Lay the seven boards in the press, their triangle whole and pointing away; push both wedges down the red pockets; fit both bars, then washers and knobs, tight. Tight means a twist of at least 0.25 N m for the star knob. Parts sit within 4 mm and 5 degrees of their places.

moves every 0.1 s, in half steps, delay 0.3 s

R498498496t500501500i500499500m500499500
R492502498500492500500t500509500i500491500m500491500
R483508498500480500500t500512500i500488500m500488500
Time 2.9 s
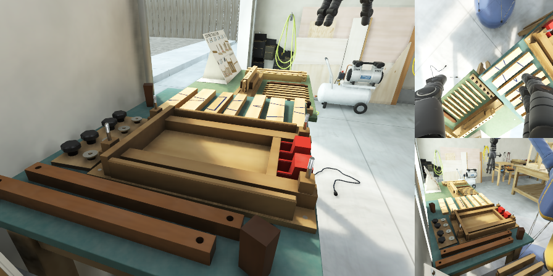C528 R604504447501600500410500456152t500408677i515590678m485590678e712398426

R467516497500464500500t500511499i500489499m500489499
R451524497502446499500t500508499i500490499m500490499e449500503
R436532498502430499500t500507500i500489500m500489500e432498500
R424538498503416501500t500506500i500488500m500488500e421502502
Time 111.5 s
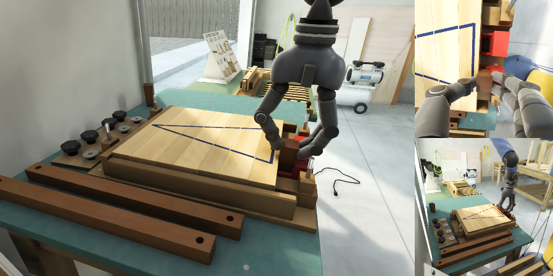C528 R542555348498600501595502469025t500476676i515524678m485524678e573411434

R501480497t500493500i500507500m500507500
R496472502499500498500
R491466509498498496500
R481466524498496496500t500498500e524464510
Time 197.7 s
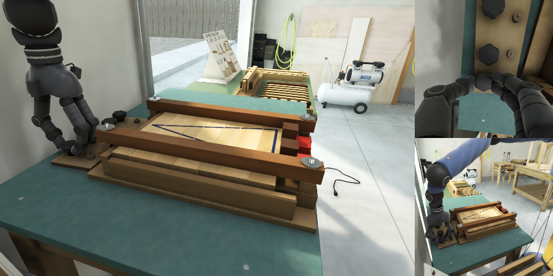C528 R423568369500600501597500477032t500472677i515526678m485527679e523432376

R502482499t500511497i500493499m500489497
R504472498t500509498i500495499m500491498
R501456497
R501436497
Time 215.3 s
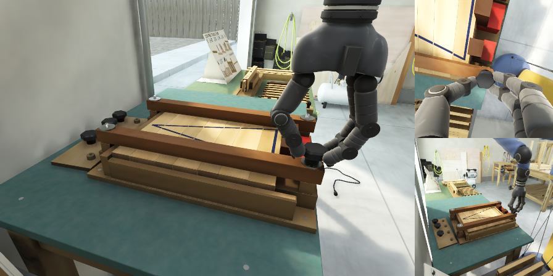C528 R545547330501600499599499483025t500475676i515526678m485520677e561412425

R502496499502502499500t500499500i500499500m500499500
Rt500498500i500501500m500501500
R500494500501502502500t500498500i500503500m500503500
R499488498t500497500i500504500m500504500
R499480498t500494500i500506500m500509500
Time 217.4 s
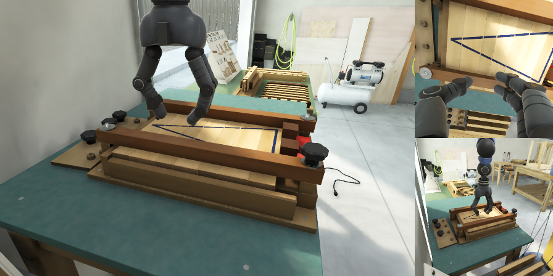C528 R485543357501600499598499481045t500466676i515533678m485532678e557404421

R389512551501502502500
R388510549e444524439
R395514545
R403518543
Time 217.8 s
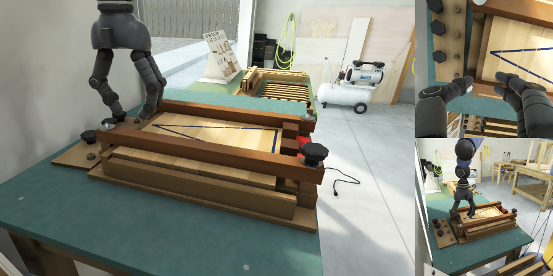C528 R459546369501600499598498481045t500466676i515533678m485532678e548408413

R421526536504502503500
R441532525
R463536515
R480534509
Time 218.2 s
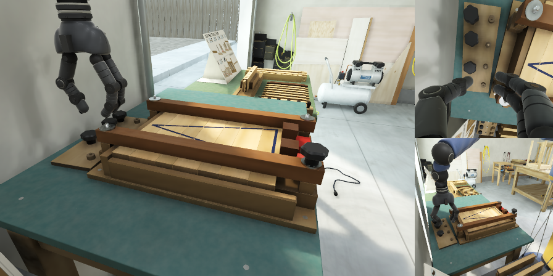C528 R436550380502600499598498480045t500466676i515533678m485532678e536414398

R494530501
R498520496
hold
R502502495501500502500
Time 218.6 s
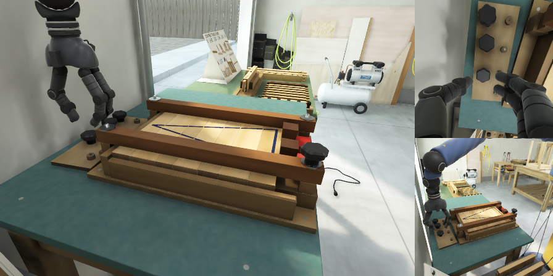C528 R428558383501600499598499480045t500466676i515533678m485532678e529423388

R503498496
hold
hold
hold
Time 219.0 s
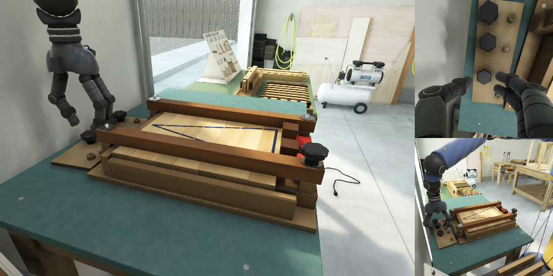C528 R428560383500600500598500480045t500466676i515533678m485532678e529425387

R501504497
R501514497
R503524496
R503528496
R501524497
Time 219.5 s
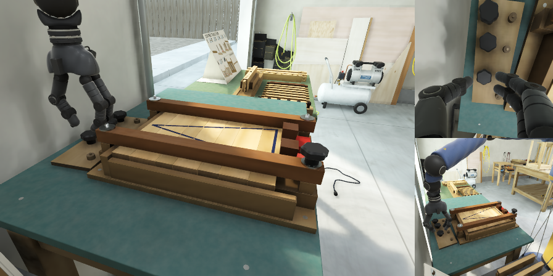C528 R428561383500600500598500480045t500466676i515533678m485532678e529426388

R501518497
R504508498
R504500498
hold
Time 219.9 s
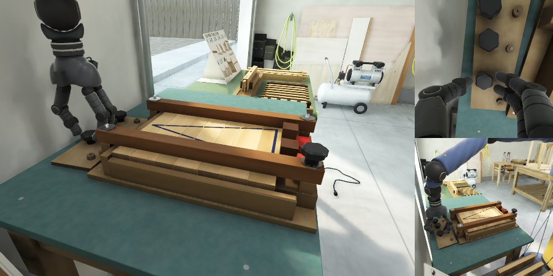C528 R428567383500600500598500480045t500466676i515533678m485532678e528430386

hold
Rt500503500i500496500m500496500
Rt500511500i500488500m500488500
hold
Rt500501500i500498500m500498500
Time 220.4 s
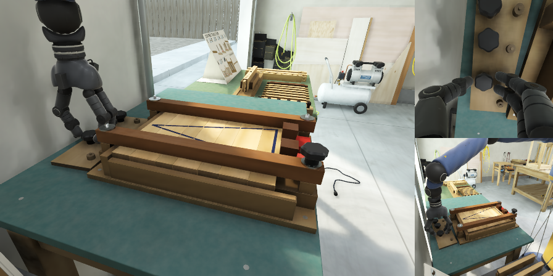C528 R428568383500600500598500480045t500466676i515533678m485532678e528431386

Rt500505498i500497498m500496498
Rt500511496i500493497m500492497
Rt500514495i500490496m500490496
R501494497t500515496i500489497m500489497
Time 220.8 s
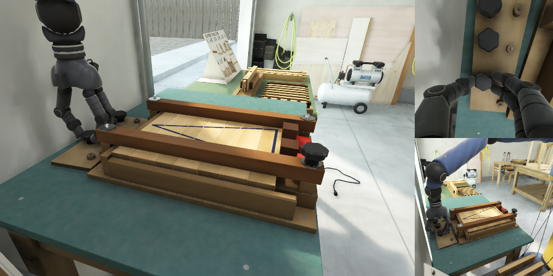C528 R428568383500600500598500480032t500471677i515526679m485526679e528431386

R501488497t500514496
R501482497m500489497
R503478496
R504470495500494500500
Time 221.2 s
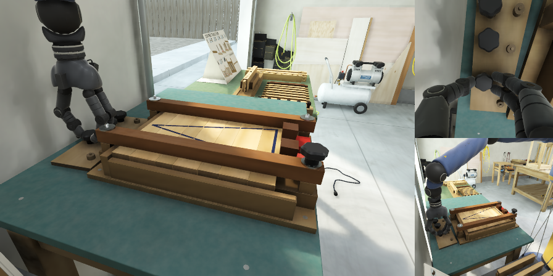C528 R428568383500600500598500480030t500473676i515525678m485525678e528431386

R507462492500486500500
R514454483500472500500
R520448478502456499500
R527450474502438499500e508456511
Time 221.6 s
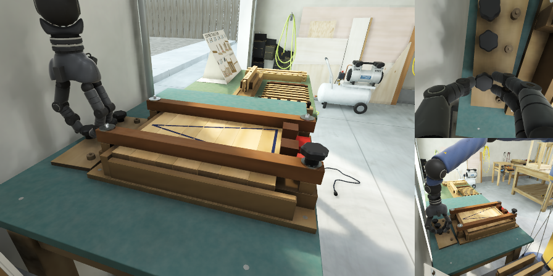C528 R428563383500600500598500482030t500473676i515525678m485526678e529427387

R532456467499424498500e509458513
R536460462499412498500e509440509
R539462458499406498500
R540458456499404498500
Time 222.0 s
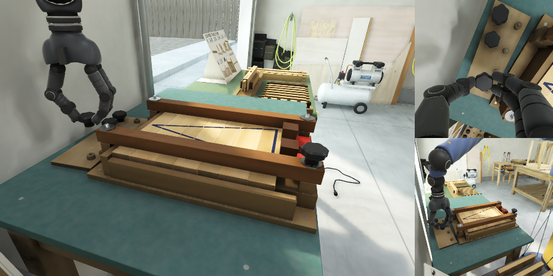C528 R432553379499600501599500515030t500473676i515525678m485526678e531416392

R541460458499404498500
R538466461499410498500e513470511
R534474466499418498500e519510531
R527488474499434498500e514522526
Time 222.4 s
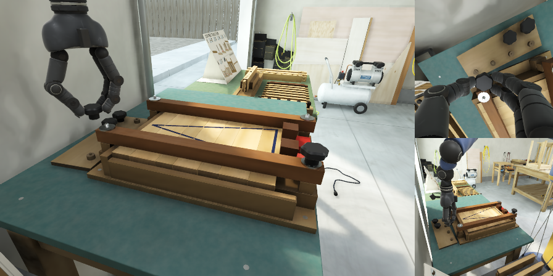C528 R440546372500600501571500570030t500473676i515525678m485526678e534399393

R520498478499450498500e504510507
R513506482499466498500e494504494
R507510487500482500500
R505512493500492500500
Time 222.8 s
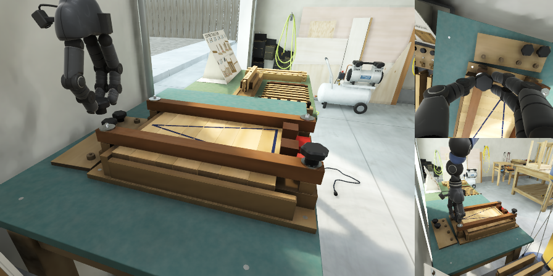C528 R448540364499600500508500600030t500473676i515525678m485526678e538395398

R503510496
R501504497
R501500497
R501498497
